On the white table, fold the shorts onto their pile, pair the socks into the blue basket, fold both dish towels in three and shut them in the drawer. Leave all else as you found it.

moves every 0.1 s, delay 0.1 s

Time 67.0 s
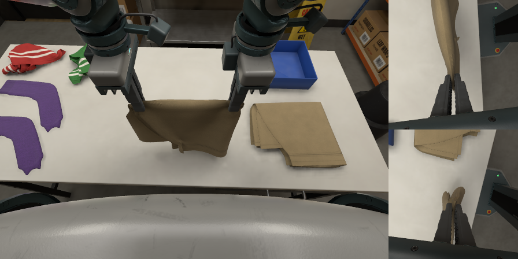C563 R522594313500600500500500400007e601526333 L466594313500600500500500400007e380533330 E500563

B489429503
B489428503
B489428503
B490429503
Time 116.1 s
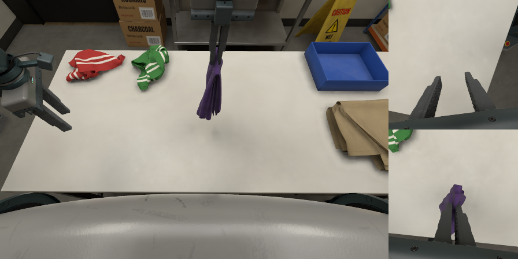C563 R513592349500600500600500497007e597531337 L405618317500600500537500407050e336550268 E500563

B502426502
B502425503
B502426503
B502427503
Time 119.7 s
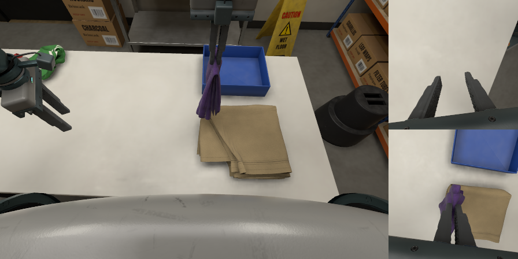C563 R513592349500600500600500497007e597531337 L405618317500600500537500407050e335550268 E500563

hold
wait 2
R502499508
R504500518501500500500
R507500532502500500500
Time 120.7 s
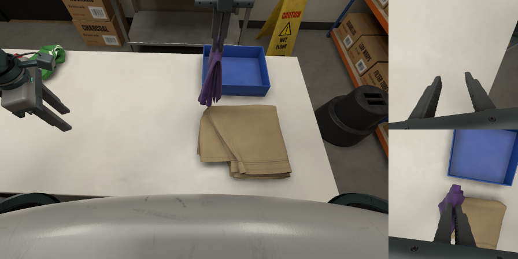C563 R515592362500600501600500497007e596532337 L405618317500600500537500407050e335550268 E500563

R510500551504500500500
R510500551
R510500552504500500500
R510500552504500500500
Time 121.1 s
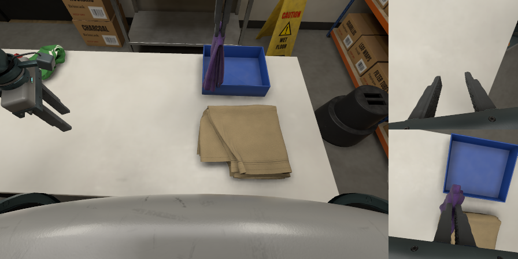C563 R518593381500600504600500497007e594534338 L405618317500600500537500407050e335550267 E500563

R510499552504500500500
R510499552504500500500
R510500551504500500500
R509505547
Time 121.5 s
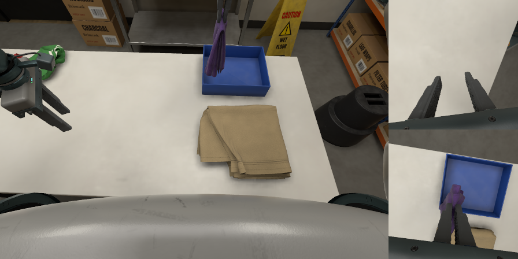C563 R521593396500600507600500497007e588535340 L405618317500600500537500407050e335550267 E500563

R508511540503500500500
R506524527
R504535515
R503545506
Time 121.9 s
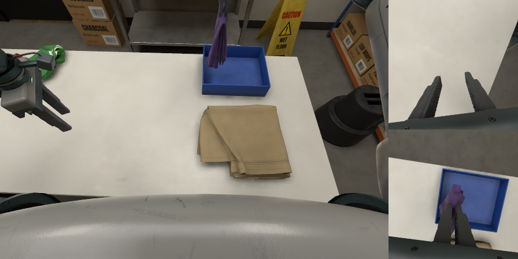C563 R523596410500600509600500496007e582537342 L405618317500600500537500407050e336550267 E500563

R505548501
R511546499501500502500
R519543498501500503500
R528540498501500505500
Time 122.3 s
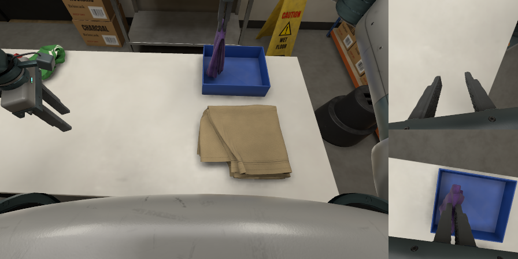C563 R525613412500599510600501496007e583545342 L405618317500600500537500407050e336550267 E500563

R533538497501499506500e531523491
R536536497501499506500
R537536497500499505500
R537536497500500505500
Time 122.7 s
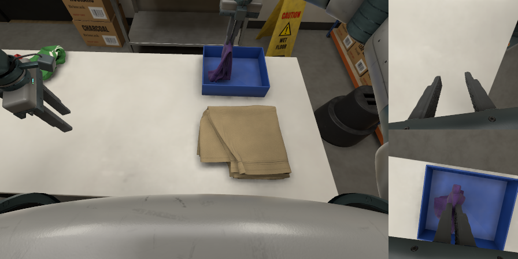C563 R535627412494599511600507497007e593554339 L405619317500600500537500407050e335550267 E500563

R536537498500500505500
R536537498501500505500
R536537498501499505500
R536537497501499506500
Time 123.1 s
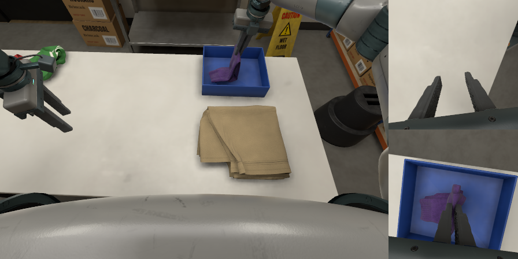C563 R547640411488599511599512497007e602561335 L404619317500600500537500407050e335550267 E500563

R535537497500499506500
R534537498501499507500
R533536498501500507500
R528531498500500506500
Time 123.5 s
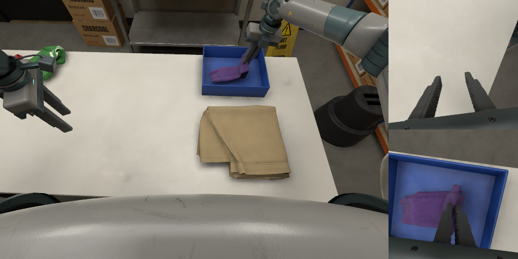C563 R556650411482598511598518498007e609569330 L404619317500600500537500407050e335550267 E500563

R522523498500500504500
R513513499
hold
hold
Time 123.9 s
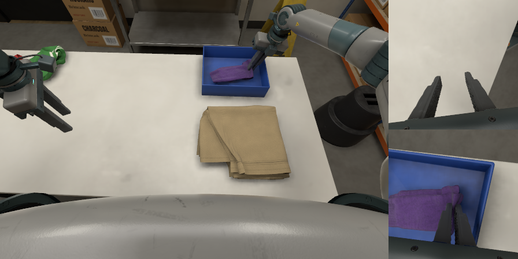C563 R564660411477597511597524498007e612575327 L404619317500600500537500407050e335550267 E500563

hold
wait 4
R500498498500500501507
R500497498500500501517
R499497498
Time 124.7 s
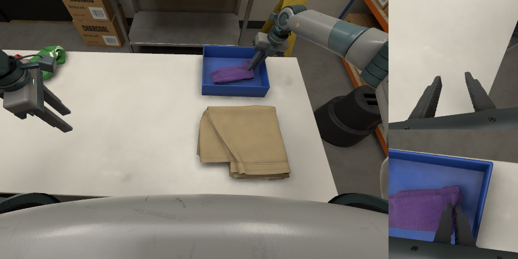C563 R565660411477597511597524498012e613575326 L404619317500600500537500407050e335550267 E500563

R499496499
R499495499
R500491499
R502478498
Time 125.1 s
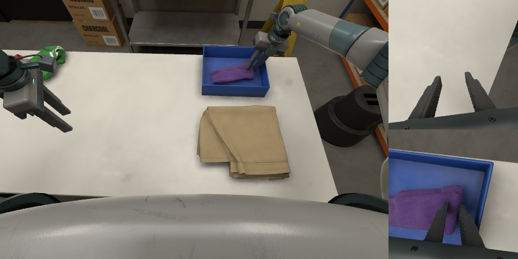C563 R564659411476596511597524498024e613575326 L404619317500600500537500407050e335550267 E500563

R504462497
R505450496
R504446493500500499506
R500449484499500498500
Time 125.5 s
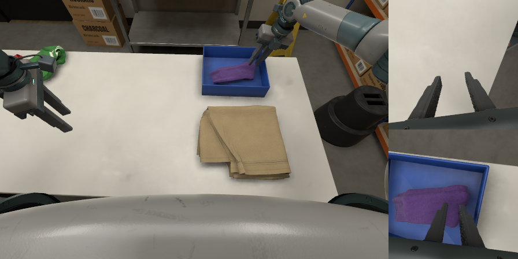C563 R565650410476596511597524498024e616570325 L404619317500600500537500407050e335550267 E500563

R495455473498500496505
R491460464497500494500
R490461461497500493506
R489462459496500493500
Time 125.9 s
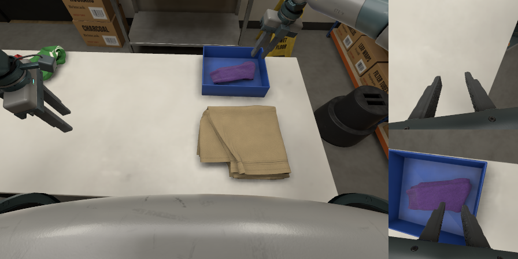C563 R564634403480597510598521498034e622562323 L404619317500600500537500407050e335550267 E500563

R489464459496500493500
R490472456496500494500
R492481454496500494505
R494488452496500495500
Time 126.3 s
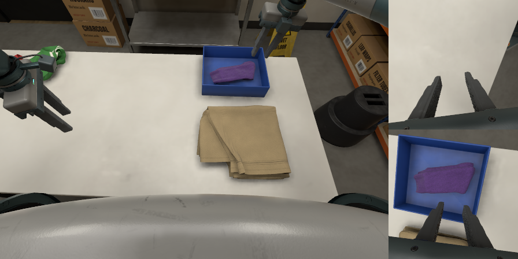C563 R561624392487599507599514497040e625554322 L404619317500600500537500407050e335550267 E500563

R494491451496500495500e508489494
R494492451497500495500
R494492451497500495505
R494492451497500495500
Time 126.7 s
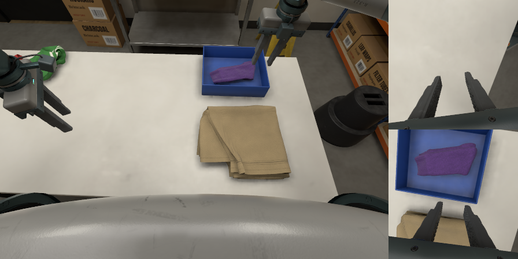C563 R558619377493600504600507497045e629551319 L404619317500600500537500407050e335550267 E500563

R495492454497500495500
R496494467
R498496481
hold
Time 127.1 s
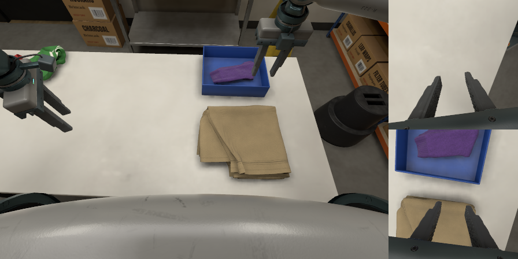C563 R556617361499600502600501497050e630549318 L404619317500600500537500407050e335550268 E500563

hold
hold
hold
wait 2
R500500499
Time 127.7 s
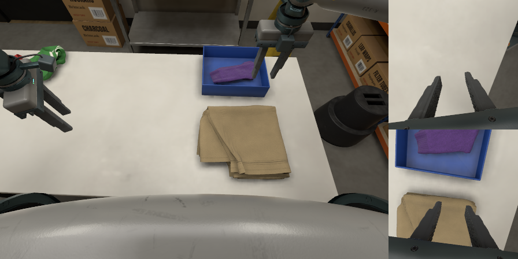C563 R556617359500600501600500497050e630549317 L404619317500600500537500407050e335550268 E500563

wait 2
B500502500
R500499499 B500506500
B500512500
B500519500
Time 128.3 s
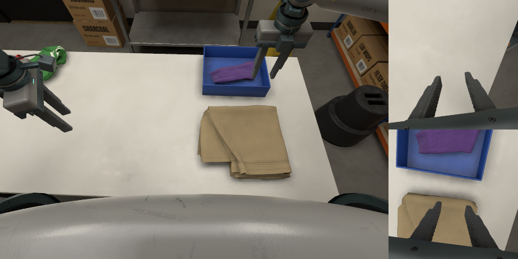C563 R555617359499600501600501497050e630549318 L404619317500600500537500407050e335550268 E500563

B500527500
B501533501
B501538501
B500544500
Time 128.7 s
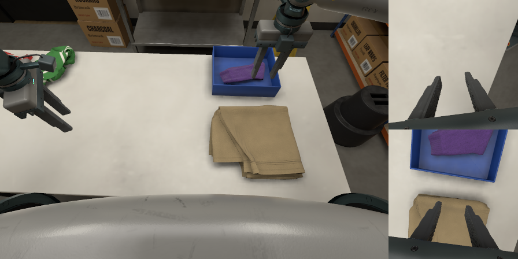C563 R555617360499600501600501497050e632549318 L404619317500600500537500407050e337550268 E500563

B500549500
B501554501
B501558501
B500562500
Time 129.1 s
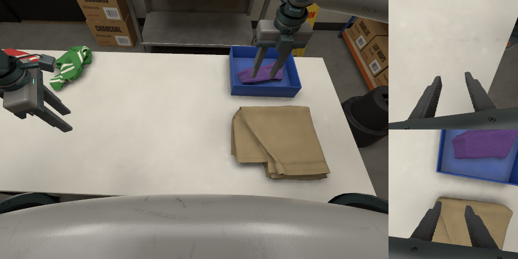C563 R555617360499600501600501497050e633549318 L404619317500600500537500407050e338550268 E500563

B500565501
B501568501
B501570501
B501572500
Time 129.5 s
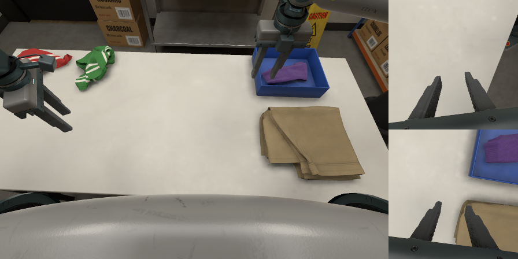C563 R555617359500600501600501497050e634549318 L404619317500600500537500407050e339550268 E500563

B500573501
B500573501
B501573501
B501572501
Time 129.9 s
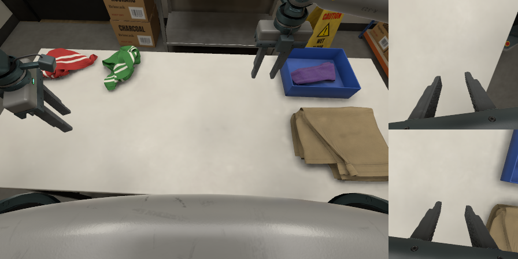C563 R556617359500600501600500497050e634549318 L404619317500600500537500407050e339550268 E500563

B501571501
B501568500
B501566500
B500562501
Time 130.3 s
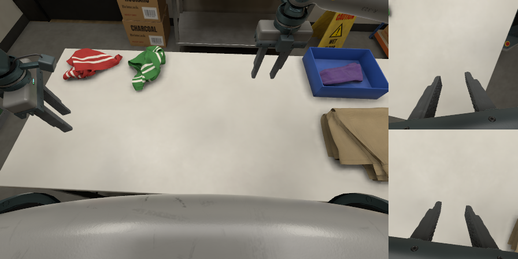C563 R556617359500600501600500497050e634549318 L405619317500600500537500407050e339550267 E500563

B500558501
B501554501
B501550500
B500544500
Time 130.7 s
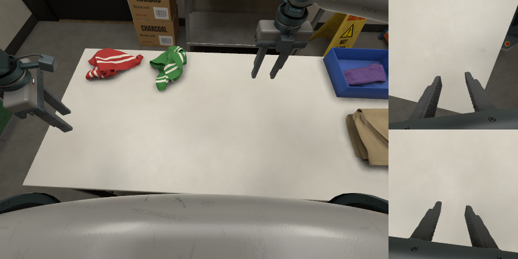C563 R556616359500600501600500497050e631549318 L405619317500600500537500407050e336550268 E500563

B500538500
B500533501
B500527501
B500520500
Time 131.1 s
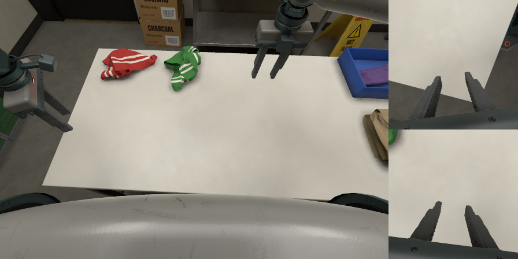C563 R556617359500600501600500497050e631549318 L405619317500600500537500407050e336550268 E500563

B501513500
B500507500
hold
hold
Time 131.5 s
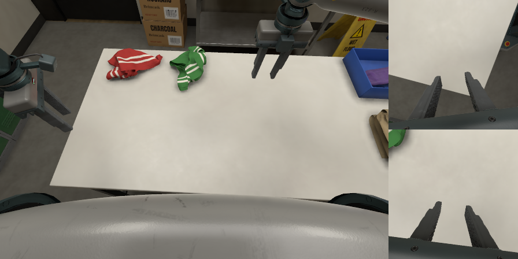C563 R556617359500600501600500497050e631549317 L405619317500600500537500407050e336550268 E500563

hold
hold
hold
hold
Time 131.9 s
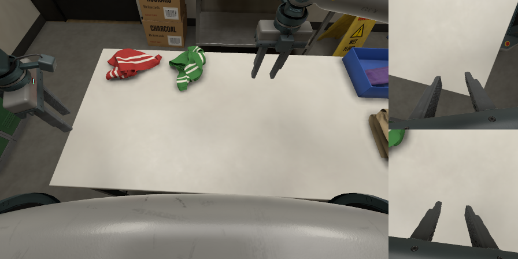C563 R555617359500600501600500497050e630549318 L404619317500600500537500407050e335550268 E500563

hold
hold
R497501504501498500500 L508500508501498500500
R493503511502496500503 L516502519501495499503
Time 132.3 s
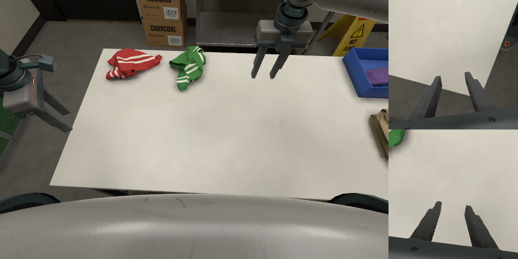C563 R555617359500600501600500497050e630549318 L404619317500600500537500407050e335550268 E500563

R487507519502492501500 L527505533502492498500
R484509525503490501500 L535507544502490497503
R481510529504488501500 L541508550502488497500
R481510530504488501505 L543508552503487497500
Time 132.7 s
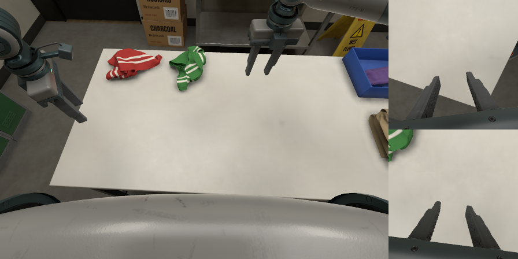C563 R551619366499600503600501505053e627550321 L413621328502600502545501411056e339552278 E500563

R480510530504488501500 L544508552503487497500
R480510529505488501500 L543508552504488496504e534509552
R480509530505488501500 L543508552504488496500e533507548
R480509530505488502504 L542508553504487496500
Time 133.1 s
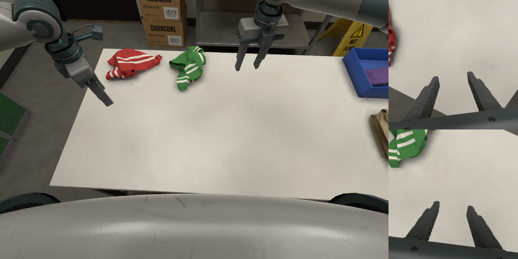C563 R545623376497600507598501519058e620552326 L427624345505600505557501418060e349556297 E500563

R480510530505488502500 L543508553504487497500
R480510530505488501500 L543508553503487497505
R479510530504488501500 L543508553503487497500
R479509530504488501505 L542508553504487496500
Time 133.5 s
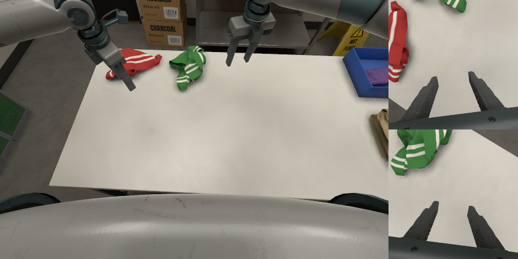C563 R538626386494599511595502532062e613554330 L440627363507599509569501427065e361558311 E500563

R479509530505488501500 L542508553504487497500
R479509530505488501500 L542508553504488497504
R480510529505488501500 L542508552504488497500e547508532
R480510529504488501503 L541507551504488497500e547508529
